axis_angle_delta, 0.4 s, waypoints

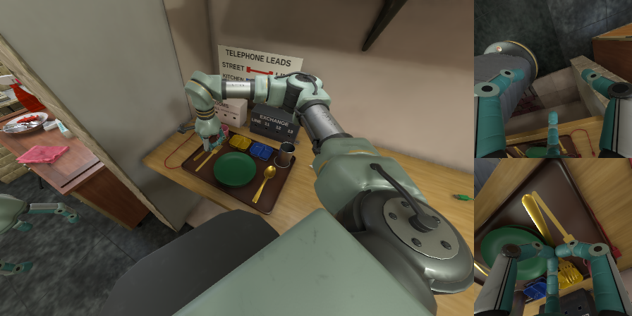R 529 -189 873, 0 -1 -100, 77 -64 0, 2, tips 0 -7 132, 10 7 132, -8 3 132. L 417 289 930, -1 0 -100, 77 63 -1, 101, tips 0 59 147, 51 -30 147, -51 -29 147. Base. Head -31 49. Camera 93 -40 1323, 56 -35 -75, -52 -85 0

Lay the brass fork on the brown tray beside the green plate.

right position: 1.3 1.4 -3.9; rotation: 0.04 -0.02 1.00 10.0; gripper: 0.0; thumb: 0.0 0.2 -0.1; index: -0.4 -0.3 -0.2; middle: 0.4 -0.1 -0.3
left position: 0.0 0.0 0.1; rotation: 0.82 -0.57 0.05 0.1; gripper: 10.2; index: 0.1 0.0 0.0; middle: -0.1 0.0 0.0
base: 0.0 0.0 0.0
head: 0.1 0.0
